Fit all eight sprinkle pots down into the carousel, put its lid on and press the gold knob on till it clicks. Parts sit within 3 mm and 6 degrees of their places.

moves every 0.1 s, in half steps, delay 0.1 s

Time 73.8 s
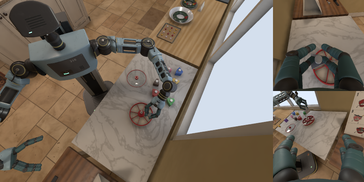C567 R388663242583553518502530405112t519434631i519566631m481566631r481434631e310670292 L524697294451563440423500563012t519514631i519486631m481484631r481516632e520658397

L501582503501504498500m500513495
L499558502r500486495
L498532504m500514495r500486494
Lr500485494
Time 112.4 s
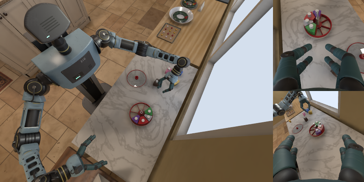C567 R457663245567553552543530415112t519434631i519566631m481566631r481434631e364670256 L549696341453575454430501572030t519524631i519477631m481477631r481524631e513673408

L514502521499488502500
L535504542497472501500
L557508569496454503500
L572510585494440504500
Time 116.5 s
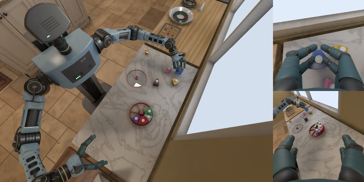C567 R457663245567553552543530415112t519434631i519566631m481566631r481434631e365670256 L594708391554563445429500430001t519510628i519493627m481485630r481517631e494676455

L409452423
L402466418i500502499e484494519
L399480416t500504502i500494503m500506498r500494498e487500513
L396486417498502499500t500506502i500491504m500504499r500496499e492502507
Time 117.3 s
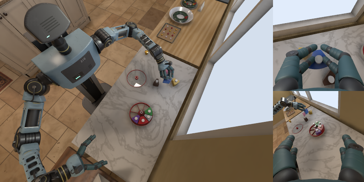C567 R457663245567553552543530415112t519434631i519566631m481566631r481434631e365670256 L563700365554563445428500430003t519511628i519491628m481485631r481517630e491675459

L399496416t500498499
L399496416t500501501i500499501m500511496r500488496
L399496416t500506503i500491503m500504499r500496499
L399496416
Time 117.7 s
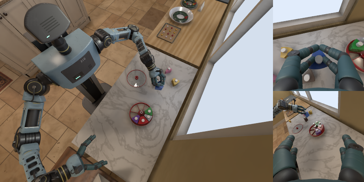C567 R457663245567553552543530415112t519434631i519566631m481566631r481434631e365670256 L544700348554563445428501431001t519510629i519493628m481485631r481517631e495680451

L399496416497504501500t500501500i500499500m500510496r500490497
L399494416t500494497i500509496m500516493r500484494
L397496415e504562397
L397498415e502556389
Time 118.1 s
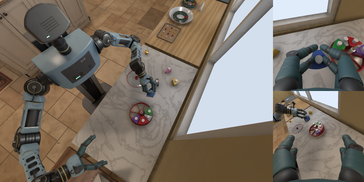C567 R457663245567553552543530415112t519434631i519566631m481566631r481434631e365670256 L528699333553563443427500432000t519508628i519494626m481485631r481517631e497693436

L399502416500502500500i500503499e495548386
L400508419t500504502i500494503m500506498r500493498e487546388
L404518423t500506503i500491504m500504499r500496499e478540397
L412528429t500504502i500494502m500506498r500494498e474534413
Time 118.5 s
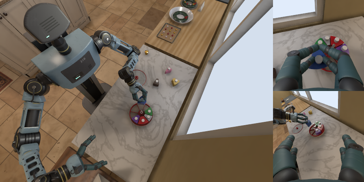C567 R456663245567553552543530415112t519434631i519566631m481566631r481434631e365670256 L511701318553563443427500432004t519511629i519491628m481485631r481518631e496701417

L436540450t500497499i500504498m500513495r500487495
L461548471t500494497i500509496m500516493r500484494
L483538489499502502500
L494522499
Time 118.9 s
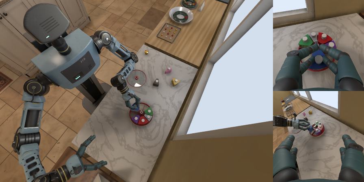C567 R456663245567553552543530415112t519434631i519566631m481566631r481434631e365670256 L502708311553563443426500432000t519508628i519495627m481485631r481517631e492705410

hold
Lt500504502i500494503m500506498r500493498
Lt500506503i500491504m500504499r500496499
Lt500504502i500494502m500506498r500494498
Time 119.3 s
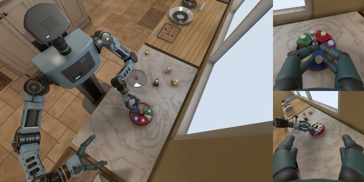C567 R456663245567553552543530415112t519434631i519566631m481566631r481434631e365670256 L502709311552563443426500433004t519511629i519491629m481485631r481518631e491705410

L504506504499502497500t500497499i500504498m500513495r500487495
L505512507499506497500t500494497i500509495m500516493r500484493
L505520507i500508496
L502522505r500485494
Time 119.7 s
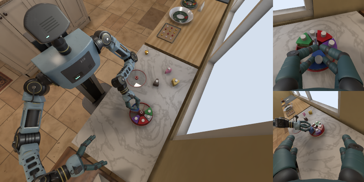C567 R456663245567553552543530415112t519434631i519566631m481566631r481434631e365670256 L503710311552563442425500434000t519509628i519494626m481485631r481517631e491705412

L501522503i500502499r500485494
L499520502t500501501i500498501m500511496r500489496
L501516503t500505501i500495502m500507497r500493497
Lt500510503i500488504m500498500r500501500
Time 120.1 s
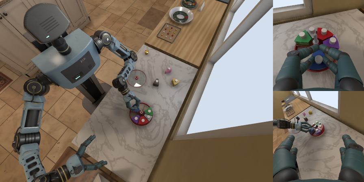C567 R456663245567553552543530415112t519434631i519566631m481566631r481434631e365670256 L503715311551563441424500435001t519510628i519493627m481485631r481517631e490706414

L501504503t500513502i500484504m500492500r500506500
Lt500510502m500492500r500506500
Lt500506501r500506501
Li500496501r500503501
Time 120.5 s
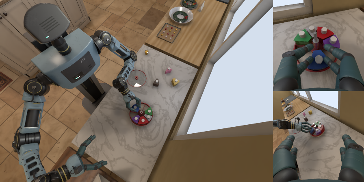C567 R456663245567553552543530415112t519434631i519566631m481566631r481434631e365670256 L503715311551563441424500435026t519522631i519479631m481478631r481522631e490706415

Lr500501500
L499494502
L502474505500496500500
L509450509500490500500e513490478
L532438525500478500500
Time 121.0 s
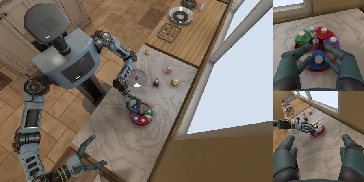C567 R456663245567553552543530415112t519434631i519566631m481566631r481434631e365670256 L503714311551563441425500434030t519523631i519477631m481476631r481524631e490706414

L559442543500466500500
L584456560502454501500
L599470570502448501500e513488504
L606482573501442503500e514488507
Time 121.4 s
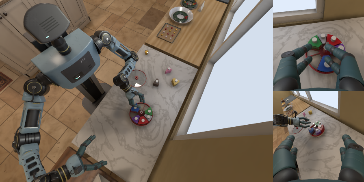C567 R456663245567553552543530415112t519434631i519566631m481566631r481434631e365670256 L512705317560563451436500423030t519523631i519477631m481476631r481524631e493704412

L609490577501440503500e513488506
L609496577501438503500e511490501
L609498577502436501500
L609498577500434500500e496506478
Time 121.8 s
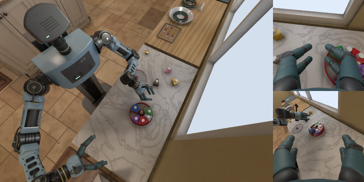C567 R456663245567553552543530415112t519434631i519566631m481566631r481434631e365670256 L530702330572565474466500406030t519523631i519477631m481476631r481524631e495701413

L609498577500432500500e479518461
L609500577499432502500e470524445
L608500579501434503500e471518432
L607502580501434503500e477508426
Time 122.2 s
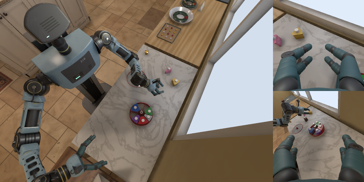C567 R456663245567553552543530415112t519434631i519566631m481566631r481434631e365670256 L551702345575566506508499400030t519523631i519477631m481476631r481524631e492704405

L607502580501436503500e487496420
L608504579500436500500e495480417
L606508578500438500500e505466418
L605516577500442500500e515452425
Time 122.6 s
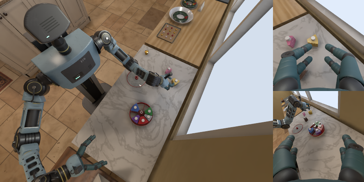C567 R456663245567553552543530415112t519434631i519566631m481566631r481434631e364670256 L570702360566568533545499411030t519523631i519477631m481476631r481524631e491702392

L598526572500448500500e530442444
L579544557500458500500
L554554540500468500500
L529542523
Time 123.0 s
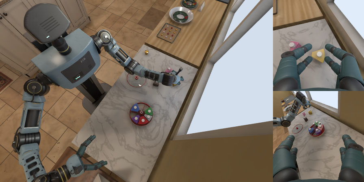C567 R456663245567553552543530415112t519434631i519566631m481566631r481434631e364670256 L585708371553568551569500428030t519523631i519477631m481476631r481524631e496693384

L512522513499492497500
hold
hold
hold
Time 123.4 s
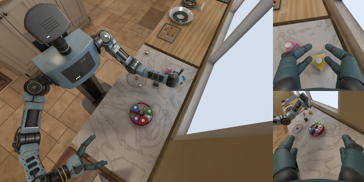C567 R456663245567553552543530415112t519434631i519566631m481566631r481434631e364670256 L587712373550568553573499432030t519523631i519477631m481476631r481524631e497692384

L499500502
hold
L499500502
hold
L499500502
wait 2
L499514502
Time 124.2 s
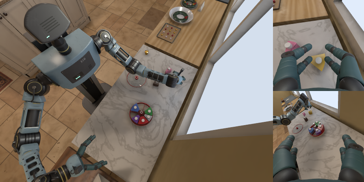C567 R456663245567553552543530415112t519434631i519566631m481566631r481434631e364670256 L588712373550568553573499432030t519523631i519477631m481476631r481524631e497692384

L499528502501500503500t500495500i500506500m500505500r500495500
L499538502m500510500r500490500
L499538502t500495500i500506500m500506500r500496500
L499530502t500495500i500506500m500504500r500495500
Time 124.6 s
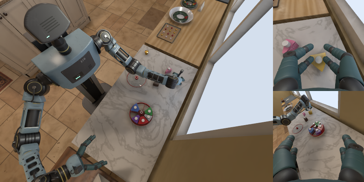C567 R456663245567553552543530415112t519434631i519566631m481566631r481434631e364670256 L588717373549568554573501432020t519519631i519482631m481483631r481517631e496692384

L499522502t500498499i500503499
Lt500496498i500507497m500507497r500492497
Lt500493497i500512495m500513495r500487495
Lt500492497i500513494m500516494r500484494
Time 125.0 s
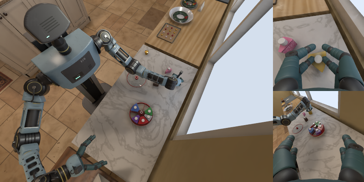C567 R456663245567553552543530415112t519434631i519566631m481566631r481434631e364670256 L588720373550568554573500432007t519513629i519490629m481483631r481516631e496692384

Lr500485494
Li500505498
L497498501500502500500t500502500i500498501m500510496r500490496
L497478501500510500500t500506502i500492503m500504499r500497499
L494456499500524500500i500492503
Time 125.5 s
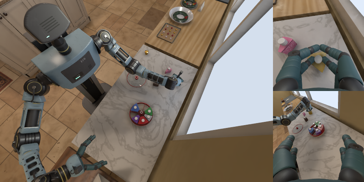C567 R456663245567553552543530415112t519434631i519566631m481566631r481434631e365670256 L588720373550568553573500431000t519510628i519495627m481484630r481516630e496693384

L487432494500544500500t500500501i500499501m500509497r500491497
L475426487500562500500t500494498i500508497m500516494r500484494
L462430477500574500500i500509496
L453442470501580498500t500496498e467550553
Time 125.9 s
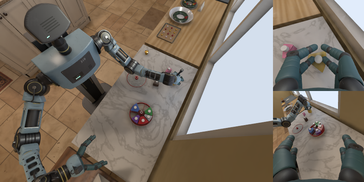C567 R456663245567553552543530415112t519434631i519566631m481566631r481434631e364670256 L586710371562569538552500415000t519510628i519494627m481484631r481516631e491701390

L446454464500580500500e469542554
L444464461500580500500t500504502i500494503m500506498r500494498e473536554
L442472460500580500500t500506502i500491503m500503499r500497499e476528548
L442480460500580500500t500504501i500495502m500506498r500494498e479524547
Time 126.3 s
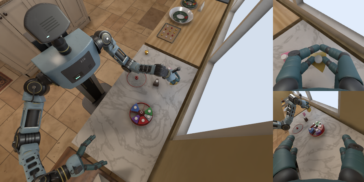C567 R456663245567553552543530415112t519434631i519566631m481566631r481434631e365670256 L578702365572568510513500401000t519510628i519495627m481484631r481516631e487707397

L442484460500580500500t500497498i500504498m500512495r500487495
L442488460499580502500t500493498i500509496m500516494r500484494
L442490460499580502500
L443492462499582502500t500497499
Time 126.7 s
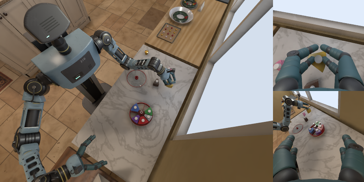C567 R456663245567553552543530415112t519434631i519566631m481566631r481434631e365670256 L567699355568568473462501408000t519509628i519495626m481484630r481516631e483711407

L443492462499582502500t500501501i500499501m500511496r500489496
L443492462497582501500t500506502i500492503m500503499r500497499
L445492463497580501500t500506502i500492503
L444494461499580502500t500501500i500499501m500509497r500491497
